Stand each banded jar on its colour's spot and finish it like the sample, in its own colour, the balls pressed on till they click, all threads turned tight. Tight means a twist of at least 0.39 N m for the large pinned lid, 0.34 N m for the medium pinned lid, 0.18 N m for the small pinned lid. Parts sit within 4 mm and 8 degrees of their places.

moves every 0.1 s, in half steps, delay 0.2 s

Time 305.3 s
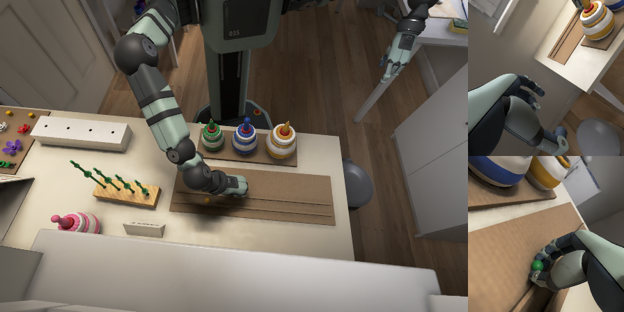C562 R507677315501600500599499516011t513524605i520550605m505547605r492534555e450592360 L615629391500600500526500597038t513495595i513426596m505463562r492466555e633601472

Rr500500498
Rr500500498
R497500503
R496478507i499493497m500498499r500500498
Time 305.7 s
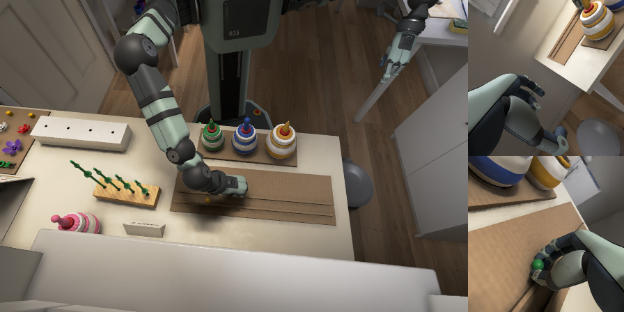C562 R507677315501600500599499516009t513526605i520550605m505546604r492534552e450592360 L615629391500600500526500597038t513495595i513426596m505463562r492466555e633601472

R493452515
R484434535500496500500t501508498i499493498m501500500r500500498e467448519
R476428554500490500500i498493498r500501498
R472428563500488498500
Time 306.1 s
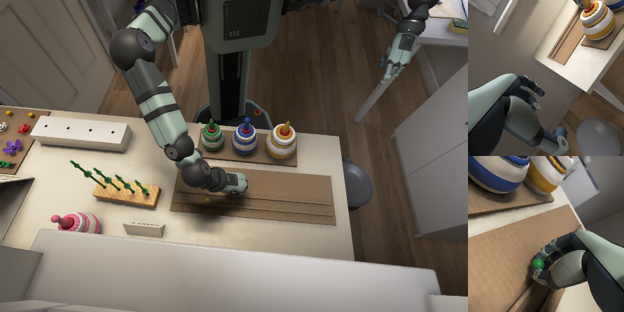C562 R506672316501600500599499516008t512527604i521550605m505545604r492534550e448588362 L615629390500600500526500597038t513495595i513426596m505463562r492466555e633601472

R471434567500490498500t501510497i498492497m500498499
R470438569502490500500t502511497i498491497m500497499r500501499
R468438571502490500500
R470440571500490500500r500501499
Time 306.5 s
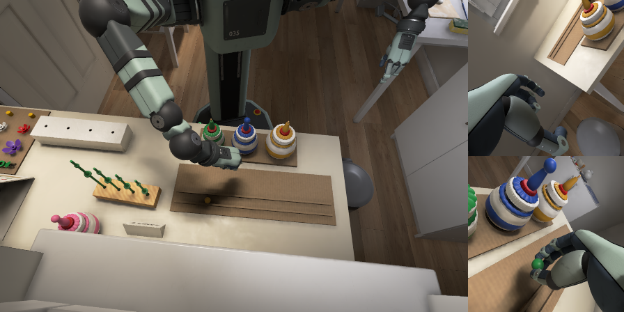C562 R501657329502600499597499523008t512527604i520551606m505546605r492535548e438573370 L615629391500600500526500597038t513495595i513426596m505463562r492466555e633602472

R469442573500490500500
R468446573502488500500
R468452569502490500500e458476552
R475470556502494500500e462488541
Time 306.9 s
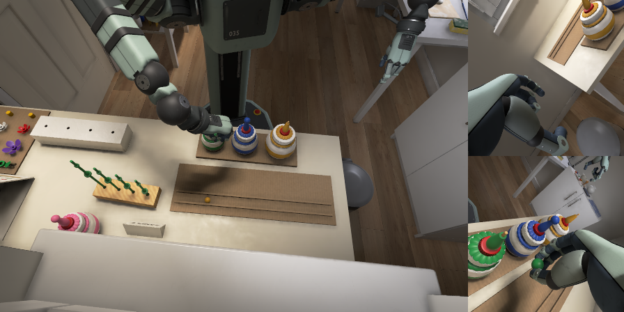C562 R494644345501600499595499531008t513527605i520551606m506545605r492536547e428562382 L615629391500600500526500597038t513495595i513426596m505463562r492466555e633601472

R482486543
R491496523t501510497m500499500
Rt501508498i499492498m500500501
R498500502500498500500
